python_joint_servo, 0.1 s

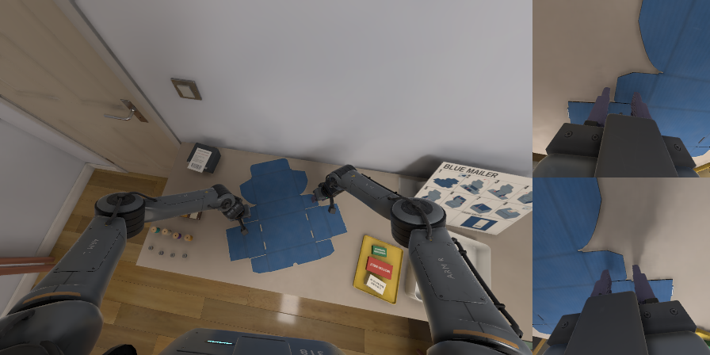R joints 57 19 -113 44 -43 5 104, 491 -227 900, -3 10 -99, 31 -94 -10, 40. L joints 48 26 -103 75 -43 -25 148, 374 127 900, 3 -9 -99, 31 -95 10, 40. Torso joints 734. Base. Head 5 69. Camera 216 5 1841, 36 3 -93, 9 -100 0
right.servo_j([0.998, 0.330, -1.975, 0.772, -0.755, 0.095, 1.808])
right.gripper.move(0.040)
left.servo_j([0.838, 0.451, -1.796, 1.310, -0.743, -0.436, 2.590])
left.gripper.move(0.040)
torso.move(0.734)
base.move(0.000, 0.000, 0.000)
head.move(0.089, 1.199)

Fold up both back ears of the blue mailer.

right.servo_j([0.965, 0.278, -1.983, 0.675, -0.738, 0.127, 1.789])
left.servo_j([0.819, 0.424, -1.799, 1.251, -0.716, -0.420, 2.563])
head.move(0.092, 1.199)
